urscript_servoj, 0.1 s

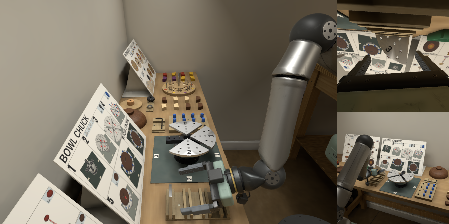R joints 4 52 29 114 25 -64 142, 681 142 76, 95 -5 -31, 0 99 -16, 110. Torso joints 498. Base. Camera 715 541 556, 1 -87 -50, -100 0 -2
servoj([0.0731, 0.9079, 0.5028, 1.9930, 0.4390, -1.1167, 2.4703])
rq_move(1)
set_torso([0.498])
set_base([0.000, 0.000, 0.0000])

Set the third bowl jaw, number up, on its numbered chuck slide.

servoj([0.0686, 0.9541, 0.4903, 1.9375, 0.4197, -1.1045, 2.4644])
rq_move(0)
set_base([0.000, 0.000, 0.0001])
